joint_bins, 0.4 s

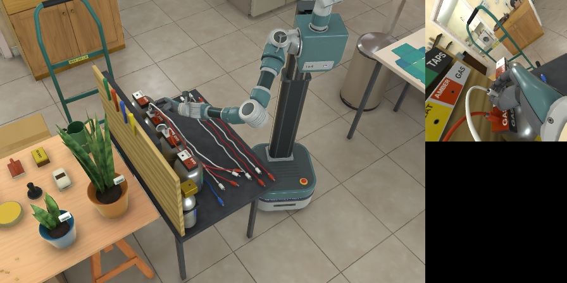R joints 66 20 129 97 58 -23 -37, 120 -741 922, 28 -94 -18, -96 -26 -12, 11, tips 16 32 124, 24 57 126, 7 58 124, -10 43 56, -22 42 51. Torso joints 736. Base. Camera 1500 -564 2334, -64 5 -77, 7 100 1

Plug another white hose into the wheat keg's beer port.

103 114 118 117 179 146 93 0 129 137 122 126 123 126 128 124 126 128 128 128 128 128 128 128 128 128 128
